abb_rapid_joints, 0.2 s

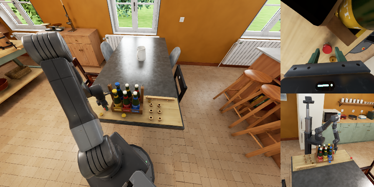R joints 21 49 103 -1 27 80, 426 -209 55, 0 0 -100, -99 17 0, 52. Torso joints 484. Base. Head -49 48. Camera -117 -60 763, 44 -50 -74, -75 -66 0
MoveAbsJ [20.7,49.4,103.3,-0.5,27.2,79.5], vmax, fine, tool0;
g_MoveTo 51.7;
Set_torso [483.6];
Set_base [0.0,0.0,0.0];
Set_head [-48.9,48.0];

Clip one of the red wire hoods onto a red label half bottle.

MoveAbsJ [20.9,51.8,103.0,-0.6,25.1,79.4], vmax, fine, tool0;
Set_base [-0.1,-0.1,0.0];
Set_head [-48.7,48.0];
